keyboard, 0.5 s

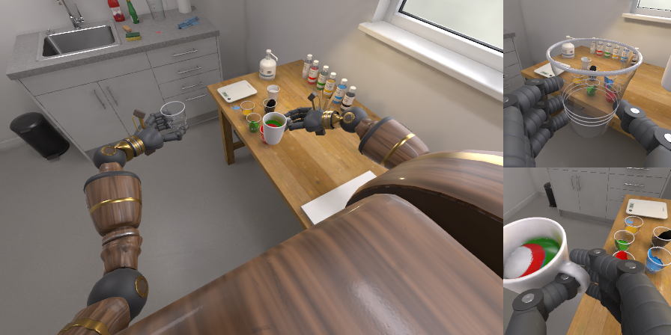R 139 544 635, -70 47 54, 61 -1 79, 0, tips 0 -8 143, 23 -8 140, 0 1 145, -23 2 145. L -256 503 569, 52 21 83, 85 0 -53, 52, tips 0 38 145, 23 -34 146, 0 -31 147, -23 -27 147. Camera 851, 0 80 61, 100 0 0

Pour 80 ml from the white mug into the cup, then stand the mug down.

R> a108 r45 w21 q8 L> x14
